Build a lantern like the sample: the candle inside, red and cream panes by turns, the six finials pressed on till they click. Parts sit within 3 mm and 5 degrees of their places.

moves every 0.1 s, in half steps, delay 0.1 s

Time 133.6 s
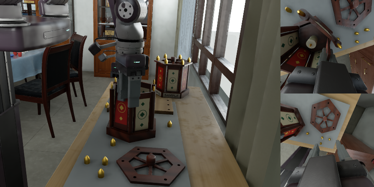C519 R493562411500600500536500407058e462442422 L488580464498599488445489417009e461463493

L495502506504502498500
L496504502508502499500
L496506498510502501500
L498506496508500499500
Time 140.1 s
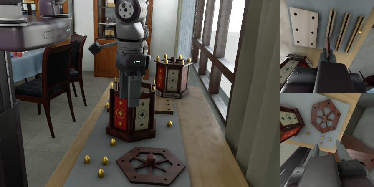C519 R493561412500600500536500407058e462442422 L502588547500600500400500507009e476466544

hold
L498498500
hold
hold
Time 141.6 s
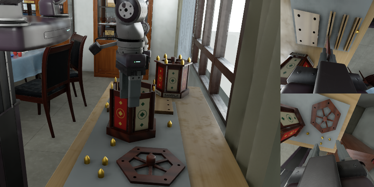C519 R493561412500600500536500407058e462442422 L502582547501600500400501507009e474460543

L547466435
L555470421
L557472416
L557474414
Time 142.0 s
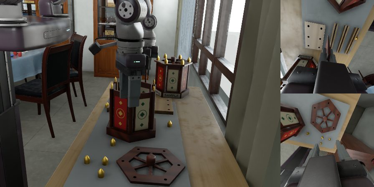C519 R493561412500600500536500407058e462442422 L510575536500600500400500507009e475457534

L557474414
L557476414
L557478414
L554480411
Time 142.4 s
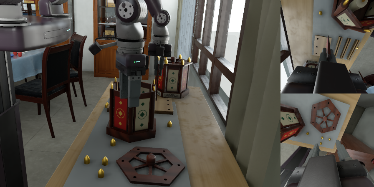C519 R493561411500600500536500407058e462442422 L523569516500600501400500507009e477460523

L548482409
L532490407
L510502409
L479516415
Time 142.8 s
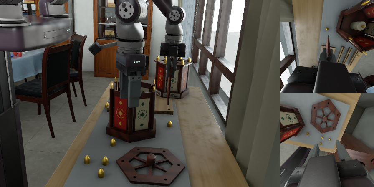C519 R493562411500600500536500407058e462442422 L533566497500600500400500507009e480466513

L454528425
L434536437
L431540448
L443538466
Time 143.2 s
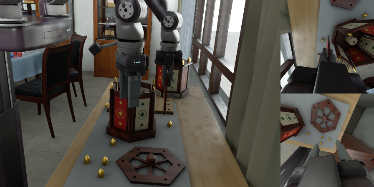C519 R493562411500600500536500407058e462442422 L526571480501600500400501507009e476469503

L460534480
L479522492498500500500
L490512499
hold
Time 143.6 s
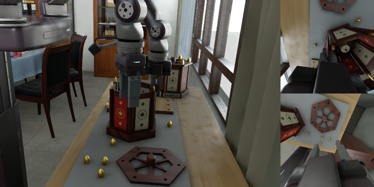C519 R493562411500600500536500407058e462442422 L517578474501600500400501507009e474471499

hold
hold
hold
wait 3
L500498504
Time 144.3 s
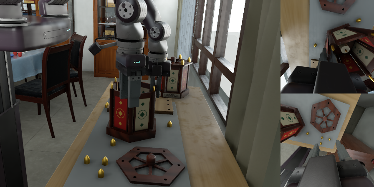C519 R493562411500600500536500407058e462442422 L517579474501600499400501507009e474471499

hold
hold
hold
L496498504500500498500
L491500505500500496500
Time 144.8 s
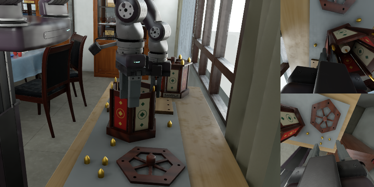C519 R493562411500600500536500407058e462442422 L517579475501600499400501507009e474472499

L489500505499500494500
L487500505499500492500
L487500505497500492500
L487500505497500494500
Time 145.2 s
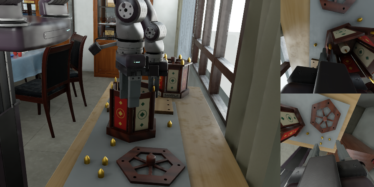C519 R493562411500600500536500407058e462442422 L515579475506600499400506507009e472470499

L489498507497500494500
L489500505496500496500
L494504503
L496506504
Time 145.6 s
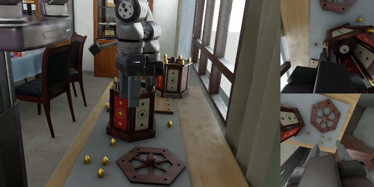C519 R493562411500600500536500407058e462442422 L513579476509599496401510507009e471467499

L495502506498502500500
L491500505
L489502505498500500500
L489502505
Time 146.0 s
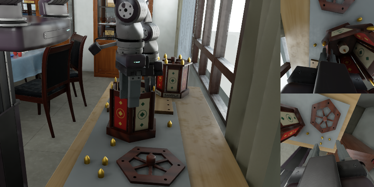C519 R493562411500600500536500407058e462442422 L513580476510599495401510508009e471467500

L489502505
L493502505
L495500508
L497502506504500504500
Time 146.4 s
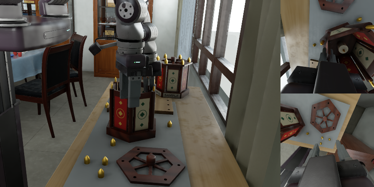C519 R493562411500600500536500407058e462442422 L512580476511599494401511507009e470467500

L500504504506500505500
L500506502508500505500
L502506500505500507500
L502506498505500507500
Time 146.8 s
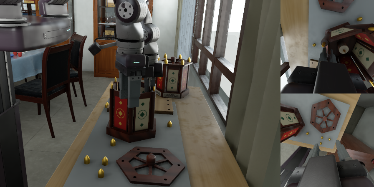C519 R493562411500600500536500407058e462442422 L513581476508600497401509507009e471468500

L502506498503500506500
L504504498503500506500
L504506498501500506500
L504506498501500506500
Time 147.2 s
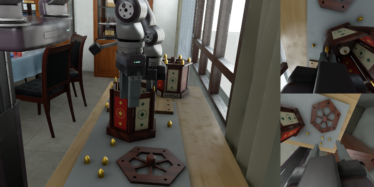C519 R493562411500600500536500407058e462442422 L514583475504600499400504507009e473472498

L504506500499500506510
L504504502500500504509
hold
hold
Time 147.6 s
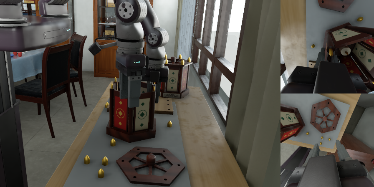C519 R493562411500600500536500407058e462442422 L515584475500600500400500507019e474475498

hold
hold
L498498502
hold
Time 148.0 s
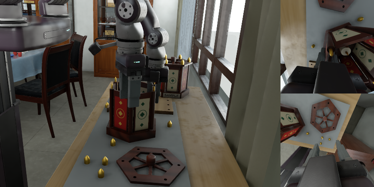C519 R493562411500600500536500407058e462442422 L515584475500600500400500507018e474475498

hold
hold
hold
R509524507500502500494 L498468502
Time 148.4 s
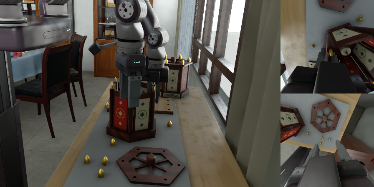C519 R493562411500600500536500407058e462442422 L515584475500600500400500507018e474475498

R521552510500508500500 L498438502
R533576516500520500500 L500420502
R538586518500532500500 L497420508
R542590519500540500500 L493426527502498500500
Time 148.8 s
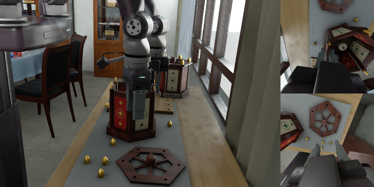C519 R498573413500600500527500404052e468451422 L515572475501600499400501507018e472467499

R542588519500540498500 L489440551502492502500
R540588520500538498500 L485456569500480502500
R534588518498534498500 L482470578500468502522
R525578513498522498500 L481482580502464500500
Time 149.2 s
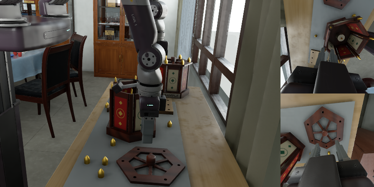C519 R507592416499600500500500400052e476470423 L513561486501600499400501497018e469455506

R513560507 L481486580502462500500
R504536504500502498500 L480490578502462502500
R500514502 L478494578500462502500
L479498580500462500500
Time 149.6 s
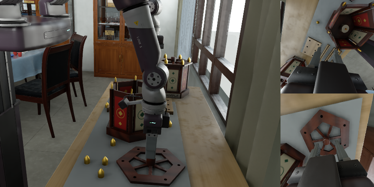C519 R510603417499600500493500400052e479483424 L510559502500600500404500471040e468448515

L479502580502462500500
L477504580502462500500
L477504580502462500500
L475504584502468500500
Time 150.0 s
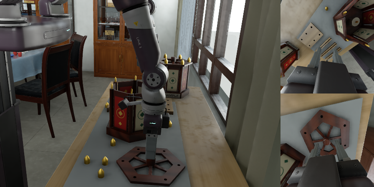C519 R510603417499600500493500400052e479484424 L506560518501600499416500446040e467445524

L475504586502476502500
L478506574500486502500
L484504559
L490502533
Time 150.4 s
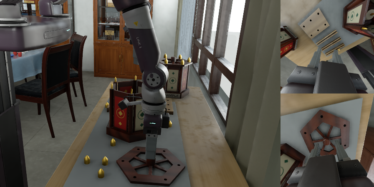C519 R510603417499600500493500400052e479484424 L503561532500600499424499435040e466444534

hold
hold
L496498500
R498502500
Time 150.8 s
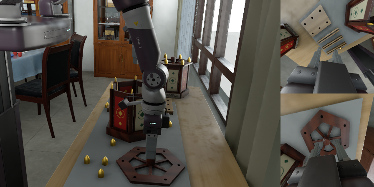C519 R510603417499600500493500400052e479484424 L502562536500600499424499434040e466444536

R500516502
R504532502
R502538502
R500534502
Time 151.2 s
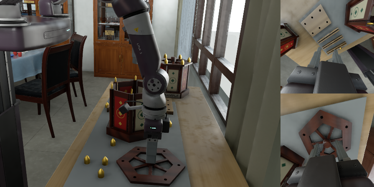C519 R511608418499600500493500400052e479488425 L502562537500600500424500434040e466444536

R498518502
R498504500
R498498500
R498498500500500500465
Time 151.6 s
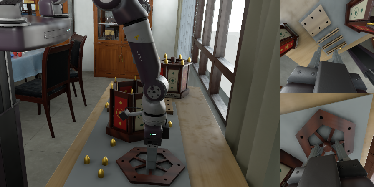C519 R511612418499600500493500400052e479492425 L502562537500600500424500434040e466444536

hold
hold
hold
L498498500
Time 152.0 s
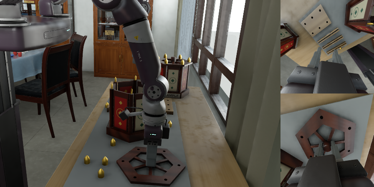C519 R511612418499600500493500400027e479493425 L502562537500600500424500434040e466444536

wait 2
R498472502
R498444502
R499416508500496498500
R497400514500492498500
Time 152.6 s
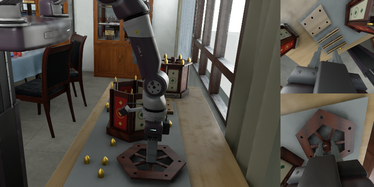C519 R511607418500600500493500400027e479487425 L502562536500600500424500434040e466444536

R496390520500486500500
R495392524500480502500
R495394530500478502500
R492396535500478502500
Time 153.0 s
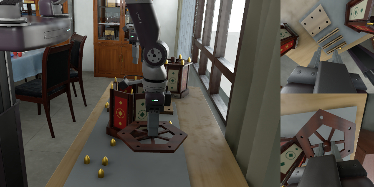C519 R510586421501600500502500400027e476468428 L502561537500600500424500434040e466444536

R489398543502476502500
R486406553502476502500
R481422568500478500500
R473442584500478500500
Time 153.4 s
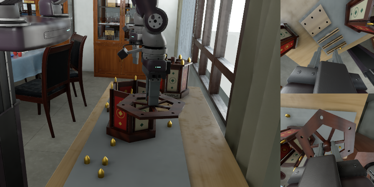C519 R509568428500600500517500401027e470450434 L502562537500600500424499434040e466444536

R468464595502476502500
R465480603502476502500
R465492605502478500500
R463498605502482500500
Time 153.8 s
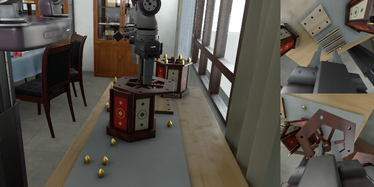C519 R504557448500600500534500406027e465442446 L502561537500600500424500434040e466444536

R463502601502486502500
R466506593
R472510575
R480512554
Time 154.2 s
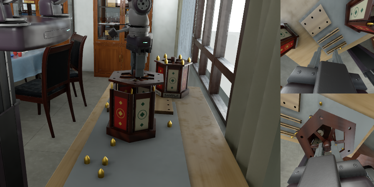C519 R497558469500600500543500410027e462442458 L502562537500600500424500434040e466444536

R489512527500500500500
R493508507
R496502500
hold
